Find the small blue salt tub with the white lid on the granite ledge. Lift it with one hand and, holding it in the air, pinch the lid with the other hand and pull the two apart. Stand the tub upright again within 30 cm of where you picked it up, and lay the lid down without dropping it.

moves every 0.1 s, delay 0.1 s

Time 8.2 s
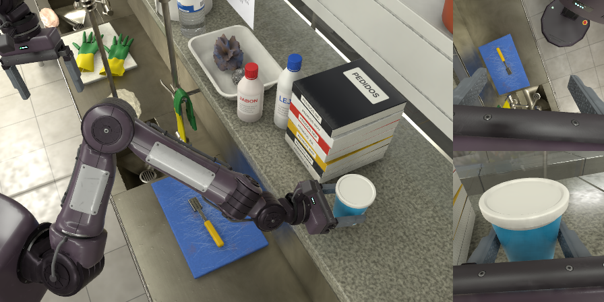C552 R560714384593523528529500404071e435653387 L406664418518596478402517494110e314641408

R451495522501484500500e480492497 L524510503491485495500
R451495524500483499500e482493497 L524510503491485496500
R451495526500483499500e486494495 L524509503492485496500
R452496526500483500500e489493493 L525509503492485495500
R453495527500482500500e492493492 L526510503492485495500
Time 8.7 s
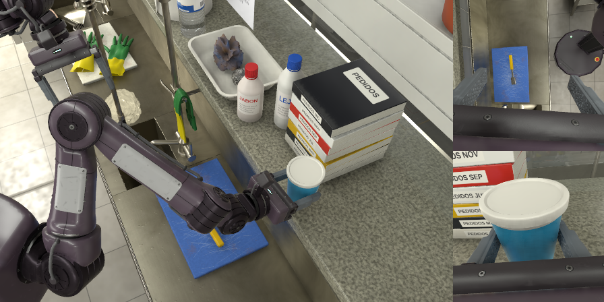C552 R535713397580523555556500417071e425648385 L421669420533589469409520463110e319643412

R454495528500482500500e494494491 L525510503492485495500
R454496527501482500500e494494491 L525509504491484495500
R453495527501482500500e495495491 L525509504491484495500
R453495527500482500500e495495492 L525509504492485496500
R453495526500482500500e495494490 L525509504492485496500
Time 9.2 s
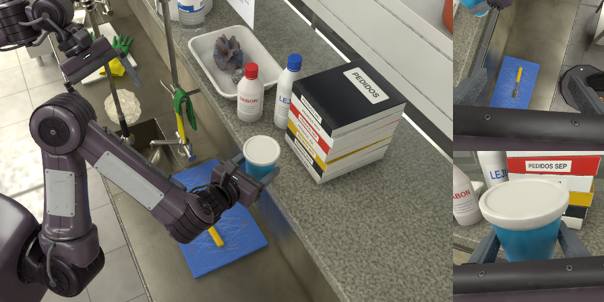C552 R510711413558523578580500440071e420645380 L437675423549581467426518435110e323646416

R452496524500482500500e495490480 L525509504492484495500
R451496523500482500500e495490477 L525509504492484495500
R449495522501482500500e495490475 L524509504492485495500
R449495520500482500500e494493481 L524509505491485495500
R452496518500484500500e492497491 L525508505491484495500
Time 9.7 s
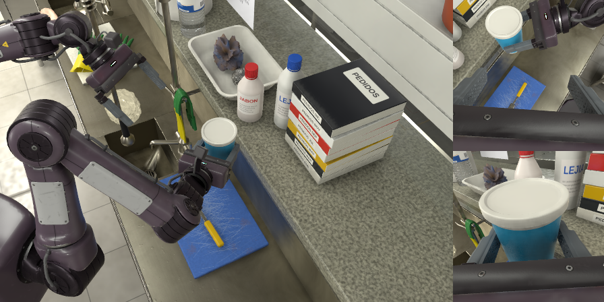C552 R485709425530523593595500469071e415639368 L452680426565571471450510414110e328649419

R458497515500487500500e493498491 L524509506492485495500
R469497510500491500500e496498488 L522508506493486495500
R481497505501494500500e500497489 L519506504494487496500
R490498501e503499494 L513504501496491497500
L507502500497495498500
